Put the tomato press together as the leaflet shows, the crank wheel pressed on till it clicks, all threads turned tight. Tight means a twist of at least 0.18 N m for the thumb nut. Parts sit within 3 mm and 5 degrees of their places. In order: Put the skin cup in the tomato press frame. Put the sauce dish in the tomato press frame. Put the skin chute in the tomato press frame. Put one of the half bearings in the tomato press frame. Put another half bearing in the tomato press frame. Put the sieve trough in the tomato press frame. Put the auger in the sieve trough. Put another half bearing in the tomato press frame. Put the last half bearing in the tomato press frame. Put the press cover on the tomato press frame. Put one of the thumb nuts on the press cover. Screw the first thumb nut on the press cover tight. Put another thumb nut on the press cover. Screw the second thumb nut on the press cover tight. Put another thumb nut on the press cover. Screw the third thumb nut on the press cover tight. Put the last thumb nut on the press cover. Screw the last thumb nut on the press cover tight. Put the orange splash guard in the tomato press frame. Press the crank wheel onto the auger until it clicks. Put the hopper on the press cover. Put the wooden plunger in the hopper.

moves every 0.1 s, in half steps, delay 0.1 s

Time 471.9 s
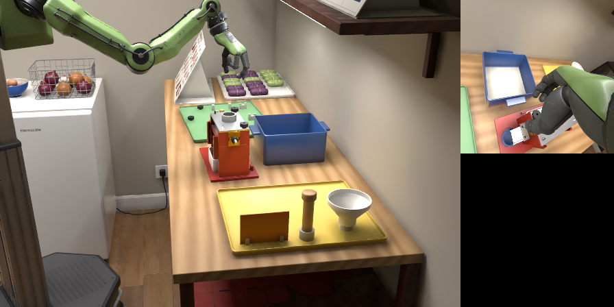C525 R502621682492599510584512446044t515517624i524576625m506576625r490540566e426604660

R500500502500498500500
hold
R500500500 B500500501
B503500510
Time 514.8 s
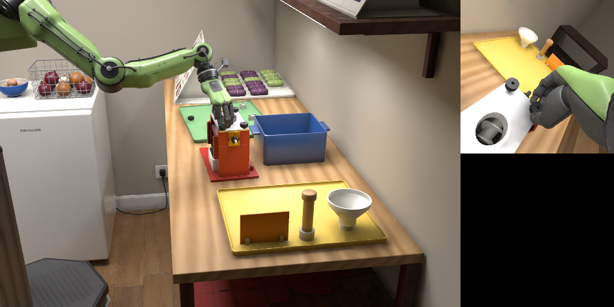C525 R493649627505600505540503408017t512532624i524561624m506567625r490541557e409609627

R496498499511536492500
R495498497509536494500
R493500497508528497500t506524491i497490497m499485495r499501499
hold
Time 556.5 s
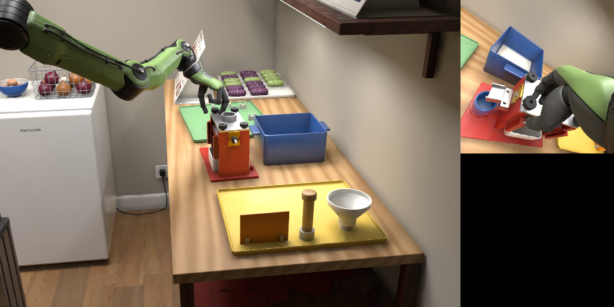C525 R487649660503600492600497492035t515522624i524572626m506571625r490540566e429604598

R508500523508498500500i500500499
R502500526511498500500i500501500
R504500524510498502500t503504499
R484500524508498500500t504505500
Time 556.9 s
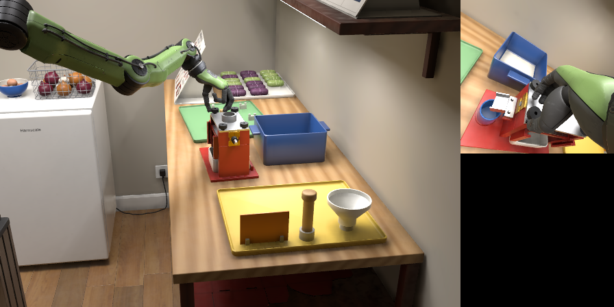C525 R488649665502600498600498493038t513518625i523572625m506571625r490540566e428602601

R463500519
R466500502500500500500t501502500m500501500
R485498487494502500500t499499500
R495500480494502500500
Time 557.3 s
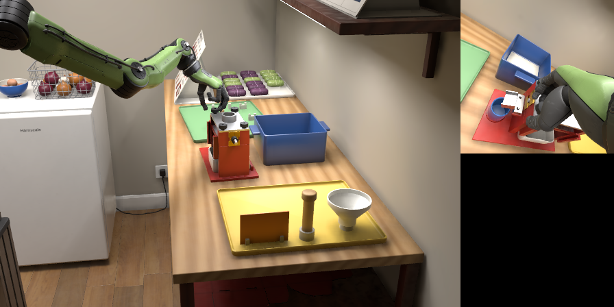C525 R483649666502600499600498493036t516523624i523572625m506576626r490540566e427605600

R495500480493502498500m500495499
R496500479492502500500
R498500480492502500500m500494499
R495500480493502498500m500495499
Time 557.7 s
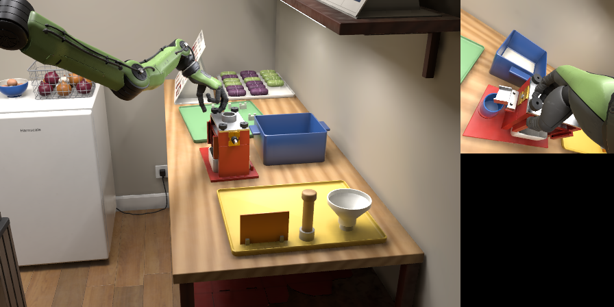C525 R483649662503600493600497492036t515522624i524575626m506571625r490540566e428605598

R498498480493502498500
R520498489497502500500i499495500m500501500
R542498501501500501500i499494500
R535500505i500498500
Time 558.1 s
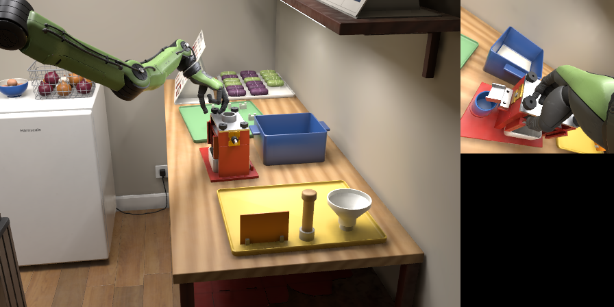C525 R487649660503600492600497492034t515522624i523571626m506571625r490540566e429604598

R514500503
Ri500501500
R501500499t502503500i500501500
R501500501501500499500
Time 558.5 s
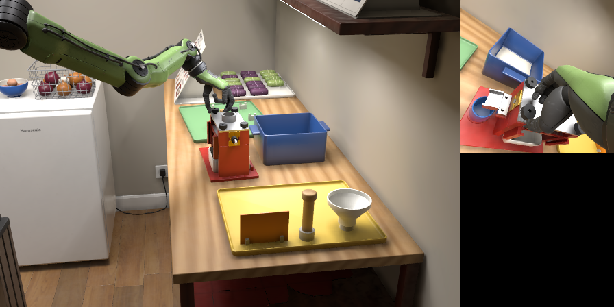C525 R489649660502600493600497492037t514519625i523571626m506571625r490540566e429603599

R498500510504500499500t502504500
R495500521508498500500
R499500525510498502500t504505500
R503500527510498502500
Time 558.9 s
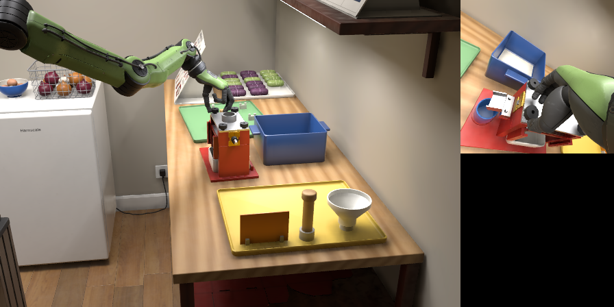C525 R488649664502600498600497493038t513519625i524572626m506571625r490540566e428603600

R484500524t505507499m500501500
R461500517506500500500t504507499
R466502502500500500500t501502500
R486500488496502498500t499498500
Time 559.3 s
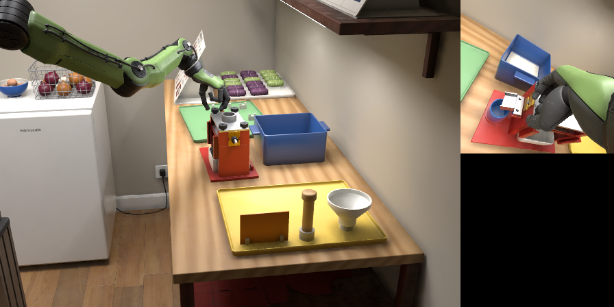C525 R484649667502600500600498494033t517525624i524572626m507574625r490540566e427605600

R496500481493502501500t498497500
R495500480492502500500m499496500
R496500479492502500500m499495500
R498500477493502498500m499494499
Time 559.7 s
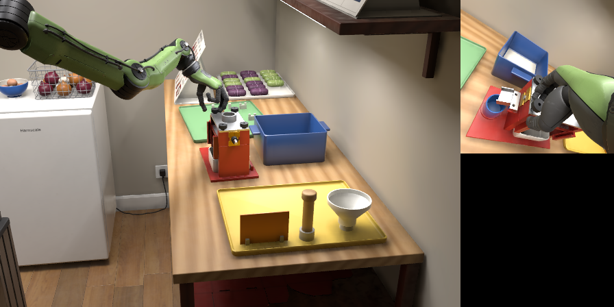C525 R483649663503600495600497493037t515522624i524573626m506575626r490540566e427605598

R495500477493502498500m500494499
R498500480493502498500
R520500489497502500500i499495499m500501500
R541498503501500501500
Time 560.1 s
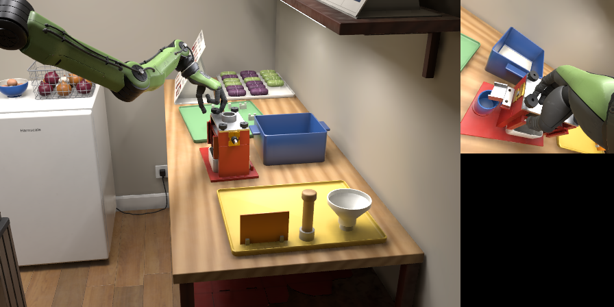C525 R484649660503600492600496492034t515522624i524573626m506569625r490540566e428605597

R532498514506498503500
R509500521508498500500i500501500m500501500
R502500526510498499500i500501500
R502500526511498500500
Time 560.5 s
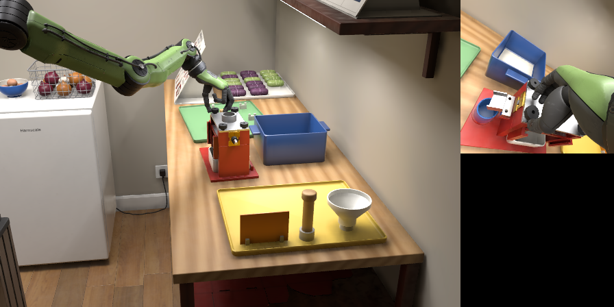C525 R488649663502600497600497493038t512519624i524572625m506571625r490540566e428603600

R484500524t504504500
R463500519504500502500t504505500
R467500503500500500500t501502500
R486498488496500498500
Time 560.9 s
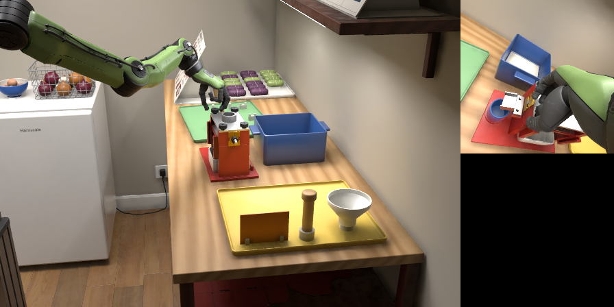C525 R484649667502600500600498493035t516523624i524572625m506574626r490540566e427604600

R495500480493502498500t499499500
R495500477492502500500
R495500477492502500500m500495499
R498500477493502498500m500494499
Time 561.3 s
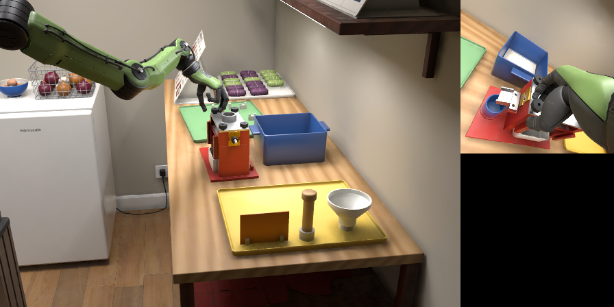C525 R483649663503600495600497493037t515522624i524574625m507573626r490540566e427605598

R496500479493502498500
R498500480494502500500i499497500
R520498489i499495500m500501500
R541498503501500501500
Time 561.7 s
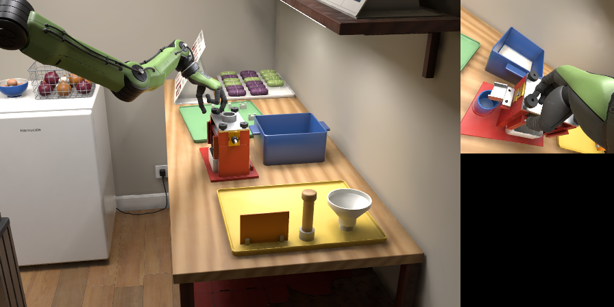C525 R486649660503600492600496492034t515522624i523572625m507570625r490540566e428605597

R531498515507500502500i500498500m500502500
R509500521508498500500
R502500526510498499500i500501500
R502500526510498502500t504504500
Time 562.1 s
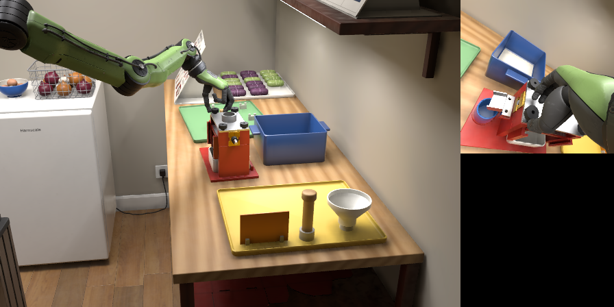C525 R488649663503600497600497493038t512518624i523571625m507572625r490540566e428603600

R484500524507500502500
R463500519506500500500t504506500
R466502502500500500500t501502500
R485498487496500498500t499500500
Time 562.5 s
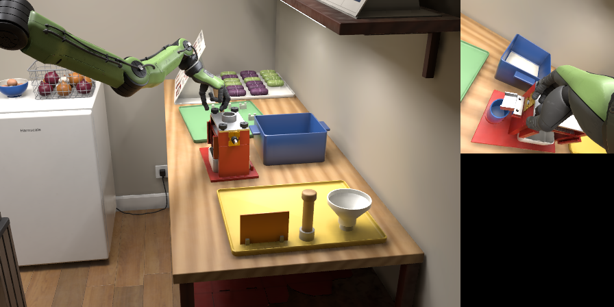C525 R484649667502600500600498493035t516523624i523572625m507574626r490540566e427604600

R495498480493502498500
R496500479492502500500m499495499
R496500479492502500500t500499500m499495499
R498500480493502498500m499494499
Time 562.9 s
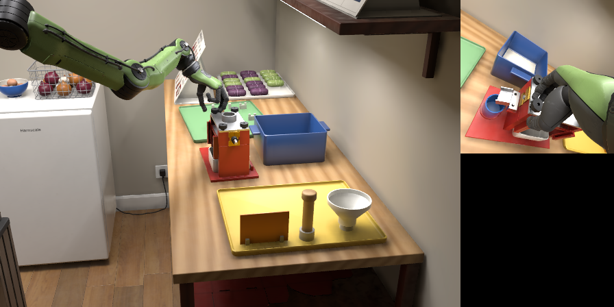C525 R483649663503600495600497492036t515522624i524574626m506573625r490540566e428605598

R495500480493502498500m499495499
R498500480494502500500
R520500489i499495499m500501500
R541498503501500501500i499494499
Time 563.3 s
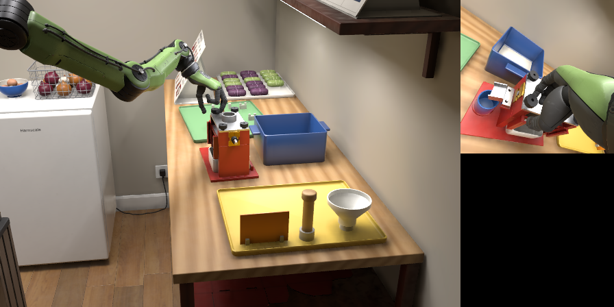C525 R484649660503600492600496492034t515522624i524573626m506569625r490540566e428605597

R534498515506498500500i500498500m501502501
R511500523508498500500
R502500526510498499500i500501500m500501500
R502500526511498500500t504504500i500501500
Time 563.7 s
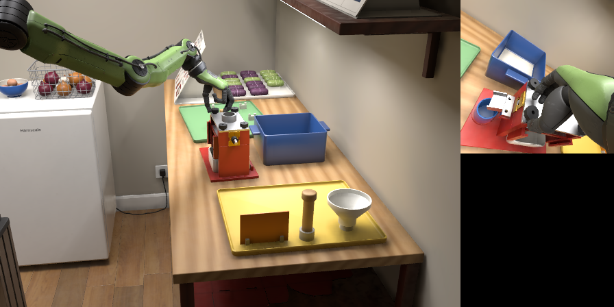C525 R489649664502600498600497493038t512518625i523571625m506572625r490540566e428602600

R482500525t505505500
R463500519t504506499
R467500500t501502500
R486498488496502498500t499499500
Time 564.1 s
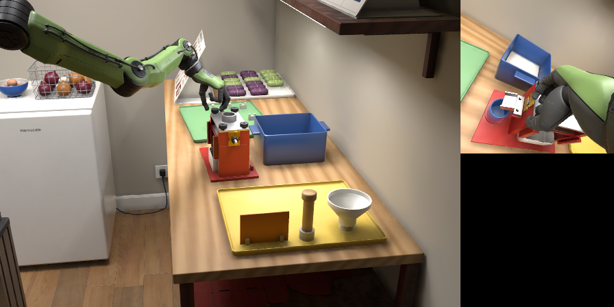C525 R484649667502600500600498493035t516523624i523572625m506574626r490540566e427605600

R495500480494502500500
R495500480492502500500m500496499
R495500480492502500500m500495499
R499498482493502498500
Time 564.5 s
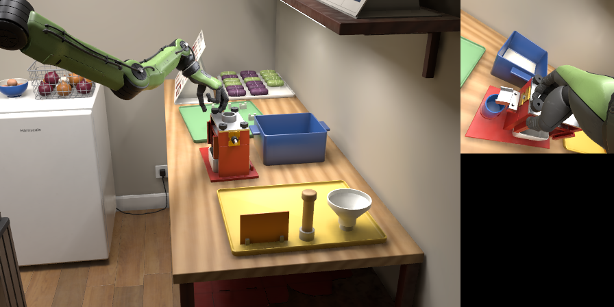C525 R483649663503600495600497492037t515522624i524573626m507574626r490540566e427605598

R499498487m500495499
hold
Ri499496499m500501500
hold
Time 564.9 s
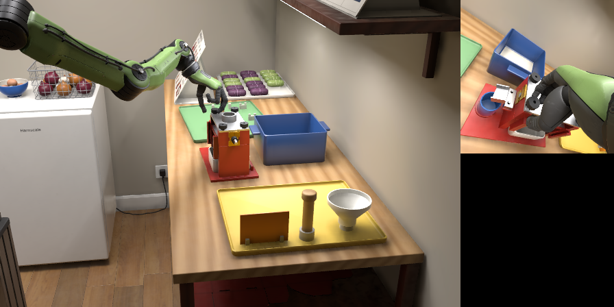C525 R483649662503600494600496492036t515522624i524574626m506571625r490540566e428605597

R497500497i499495499
R496498490497500500500i499495499
R498498486494502500500i499494499
R519498491497500500500i499493499
R541498503503500500500
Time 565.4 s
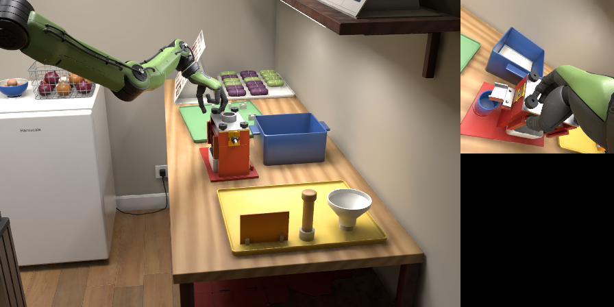C525 R485649660503600491600496492035t515522624i524571625m506572625r490540566e428605597

R532498514507500502500i500498500
R508500523508498500500i500502501
R502500526508498500500i500503501
R502500526510498502500t504503500
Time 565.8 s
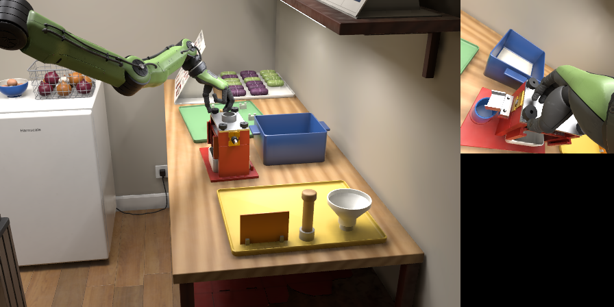C525 R488649663502600497600498493038t512518625i523570625m506572625r490540566e428602600

R484500524508498500500t504505500
R463500519t504506499
R466500502500500500500t501502500
R486498488496502498500
